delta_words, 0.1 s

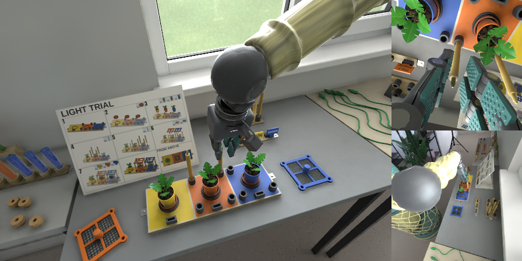R 41 356 337, -7 96 26, -97 0 -25, 20. Base. Camera 517, -5 66 75, 100 8 0

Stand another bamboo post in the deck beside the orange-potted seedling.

R right 1 up 2 tipaway 0 B500500500
